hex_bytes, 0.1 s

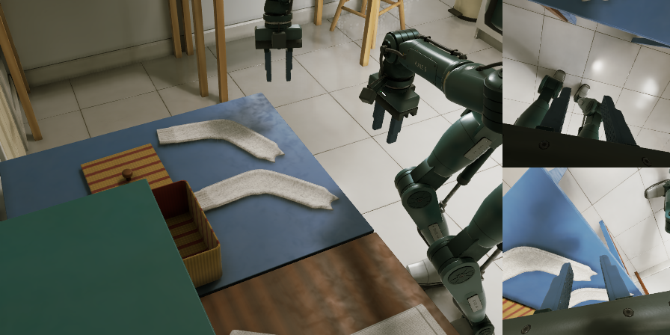R 59 741 1154, 2 96 -29, 100 -2 2, 37. L 280 740 932, -1 100 2, -45 -3 89, 41. Base. Camera 865, -1 67 74, 100 1 0

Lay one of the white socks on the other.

80F7E983280E7DB889AAE7D78138387EE8147F0A09800800800
